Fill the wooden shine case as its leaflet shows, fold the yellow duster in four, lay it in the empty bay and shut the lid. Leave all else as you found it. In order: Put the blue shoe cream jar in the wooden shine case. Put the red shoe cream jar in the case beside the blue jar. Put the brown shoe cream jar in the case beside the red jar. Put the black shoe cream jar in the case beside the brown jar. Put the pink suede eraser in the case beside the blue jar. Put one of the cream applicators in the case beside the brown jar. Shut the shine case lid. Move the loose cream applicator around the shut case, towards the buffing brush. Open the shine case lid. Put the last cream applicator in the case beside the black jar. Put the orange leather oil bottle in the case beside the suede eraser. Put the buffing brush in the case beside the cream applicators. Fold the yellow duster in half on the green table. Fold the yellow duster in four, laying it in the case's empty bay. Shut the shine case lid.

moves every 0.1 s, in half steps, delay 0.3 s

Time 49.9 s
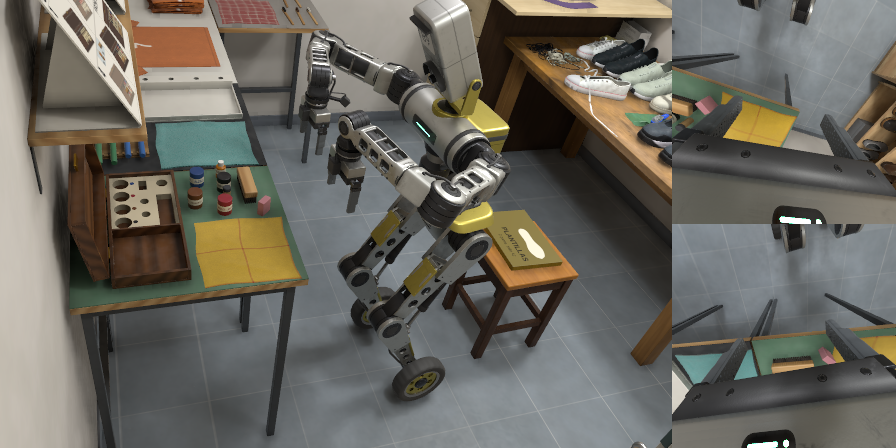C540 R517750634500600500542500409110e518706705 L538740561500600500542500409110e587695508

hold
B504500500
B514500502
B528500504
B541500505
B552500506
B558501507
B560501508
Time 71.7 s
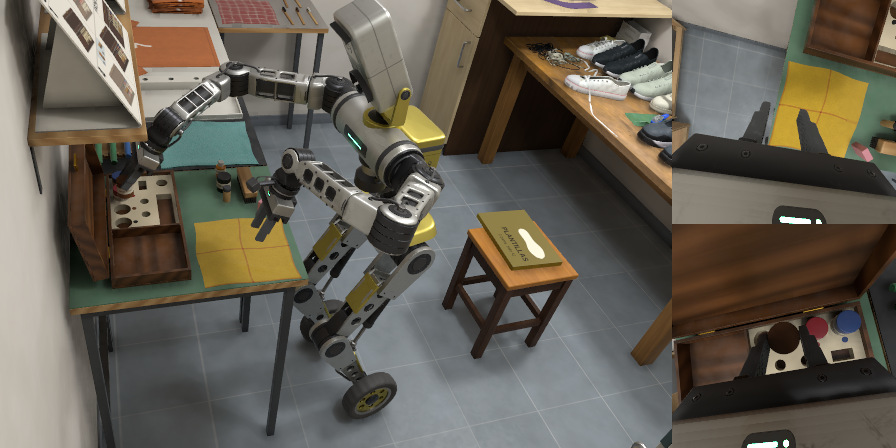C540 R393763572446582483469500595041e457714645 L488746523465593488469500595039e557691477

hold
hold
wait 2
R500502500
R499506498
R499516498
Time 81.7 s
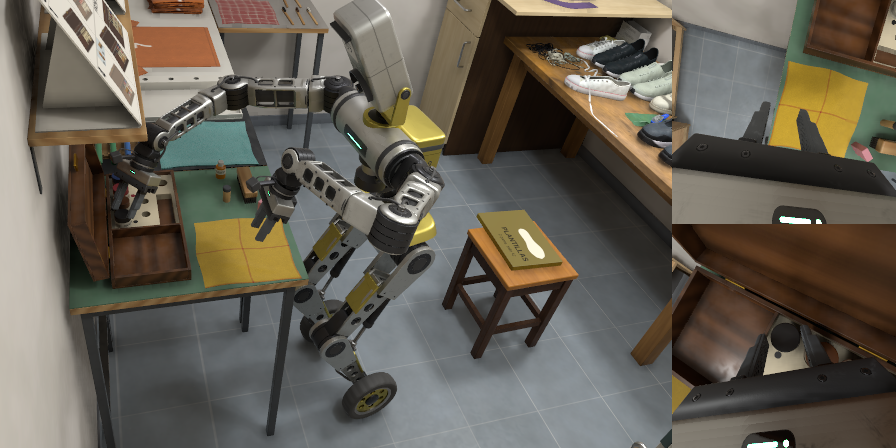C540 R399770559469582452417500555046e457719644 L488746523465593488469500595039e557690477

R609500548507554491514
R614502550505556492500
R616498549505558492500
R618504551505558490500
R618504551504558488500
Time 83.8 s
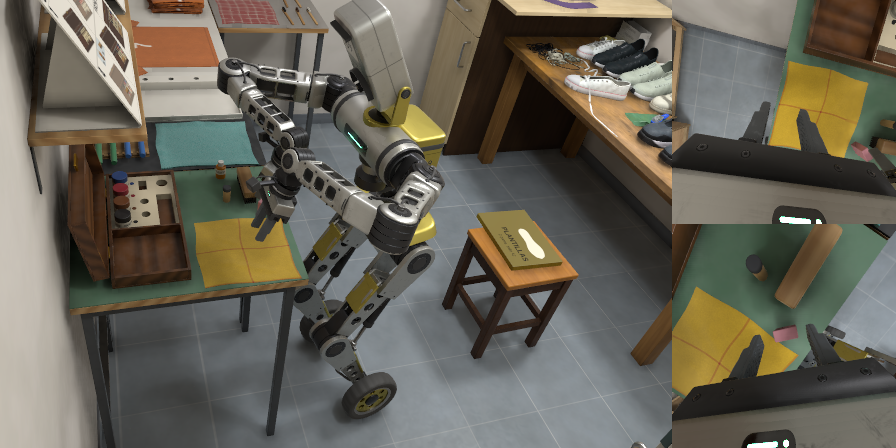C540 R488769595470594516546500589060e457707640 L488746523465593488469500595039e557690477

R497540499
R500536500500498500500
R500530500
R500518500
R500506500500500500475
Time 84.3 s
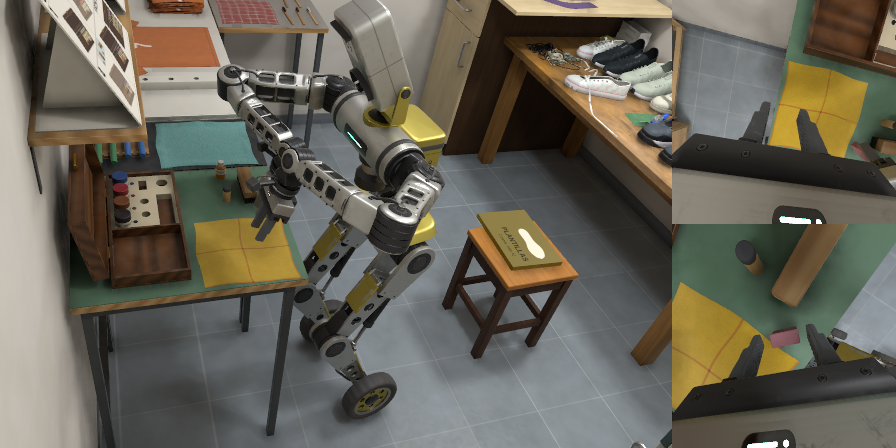C540 R487779595470594516546499589060e457713639 L488745523465593488469500595039e557690477

hold
hold
hold
R500494500
R500470500500500500495
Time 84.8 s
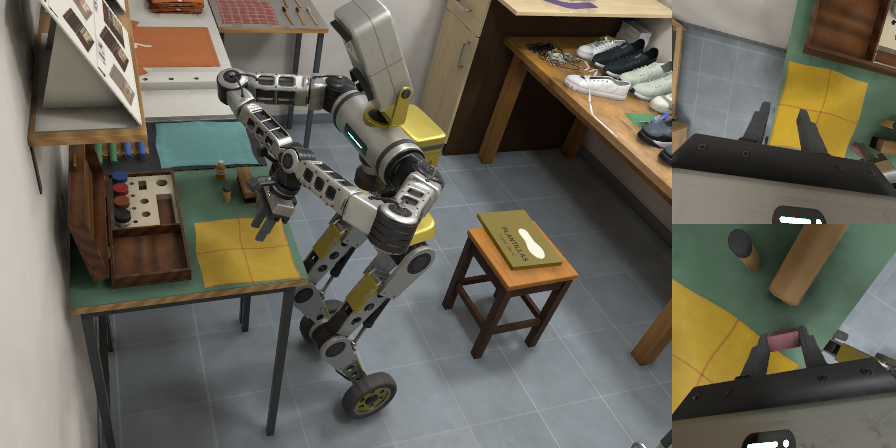C540 R487782595470594516546500589039e457715639 L488745523465593488469500595039e557690477

R500444500
R498424501e500448511
R492416501500498500500e505426515
R463428503500490500500e507430544
R429450504500482500500e509456571
R403476508500476500500
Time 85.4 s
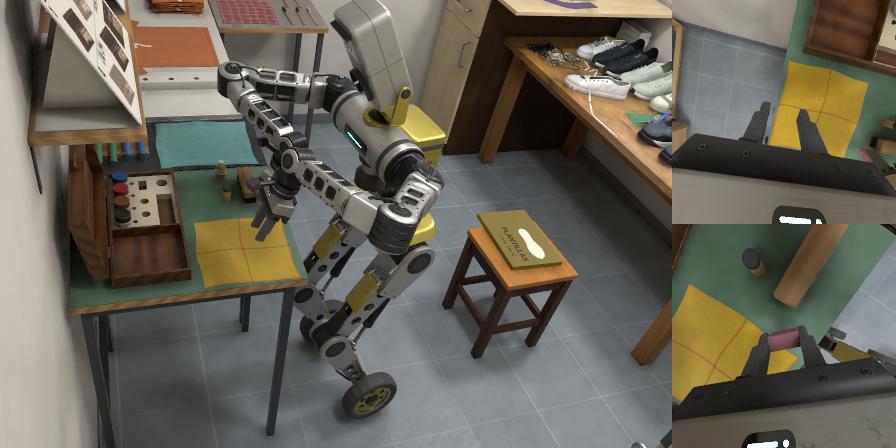C540 R487769595470594516545500589038e457703641 L488746523465593488469500595039e557691477

R389492506500472500500
R385498506500470500500
R383500506501470502500
R383500506499470503500
R386502507501470502500
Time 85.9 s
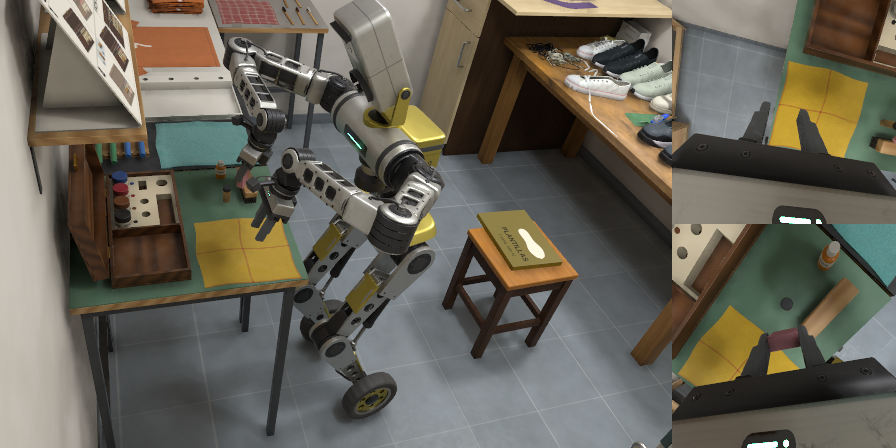C540 R464759597468594509527500596038e460700662 L488746523465593488469500595039e557690477

R386502507501470502500
R383502506500470500500
R382500504498470501500
R385500506499470503500
R389502504501470502500
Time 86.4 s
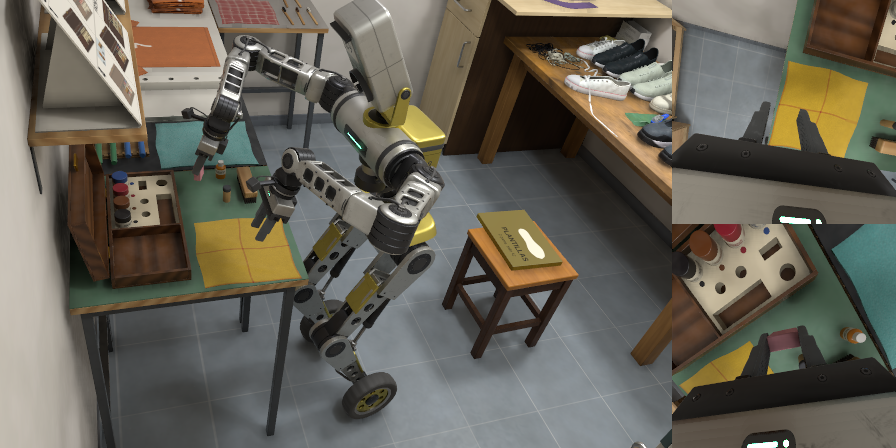C540 R433759599466594500499500600038e463703670 L488745523465593488469500595039e557690477

R395510504501470502500
R422534501501478502500
R451554501500488500500
R478560497
R492552496
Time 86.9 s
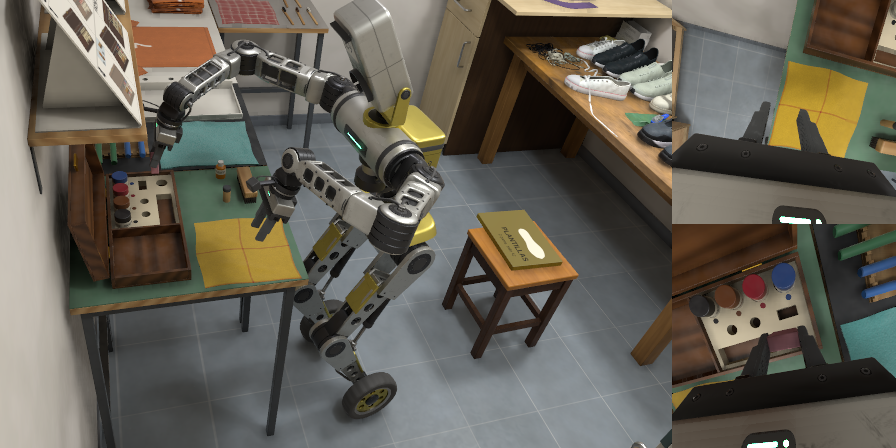C540 R403761601467594491473500596038e461707665 L488746523465593488469500595039e557690477

R501532497
hold
hold
hold
hold
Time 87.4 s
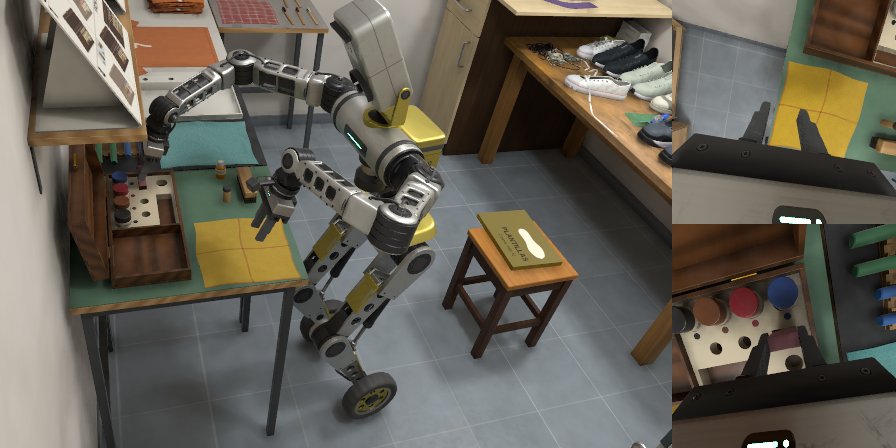C540 R399773601468594490469500595038e460712663 L488745523465593488469500595039e557690477

R499500498
R499504496
R499516496e497500497
R499526498e499502496
R502530499
R502528499
R500516500
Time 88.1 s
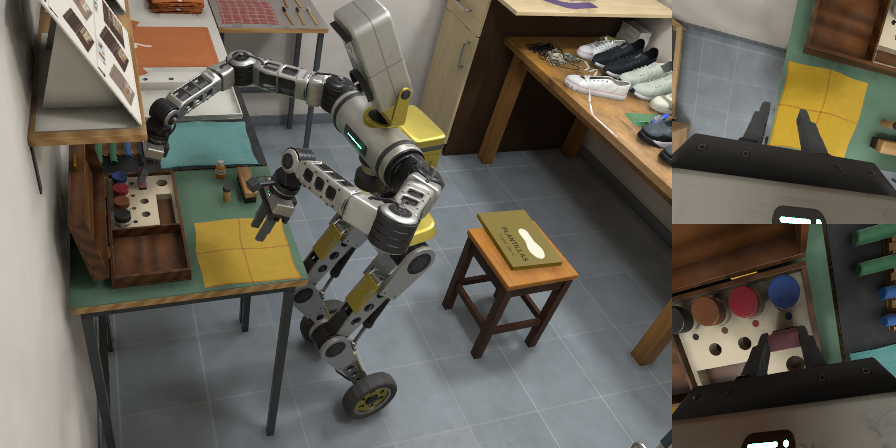C540 R398775600468594490469500595038e459712662 L488745523465593488469500595039e557690477

hold
hold
R500500500498500501510
R500500500498500501506
hold
